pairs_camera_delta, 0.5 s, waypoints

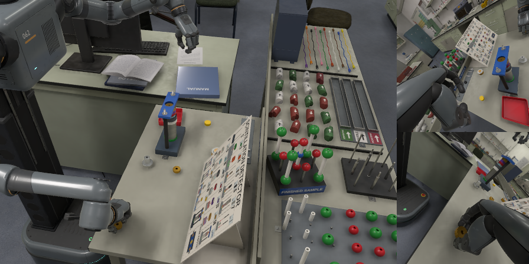R -261 296 1087, -1 75 66, 25 -63 73, 24, tips 17 26 124, 25 67 125, 6 66 125, -13 41 67. L -50 -329 1362, -1 76 65, -63 -51 58, 11, tips 17 -27 107, 26 -65 109, 6 -44 75, -13 -40 66. Base. Camera 958, 2 -75 -66

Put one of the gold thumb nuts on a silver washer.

R: position x=+1 y=-10 z=-6 rotation rx=-0.3 ry=-0.3 rz=+0.3 grip=-17 thumb thumb_x=+0 thumb_y=+8 thumb_z=-2 index index_x=+0 index_y=-3 index_z=-1 middle middle_x=+0 middle_y=-3 middle_z=-2 ring ring_x=+0 ring_y=+0 ring_z=-3 | L: grip=+1 thumb thumb_x=+0 thumb_y=+1 thumb_z=-1 index index_x=+0 index_y=+0 index_z=+0 middle middle_x=+0 middle_y=+0 middle_z=-1 ring ring_x=+0 ring_y=+0 ring_z=+0 | base forward=+0 left=+0 turn_left=+0.0
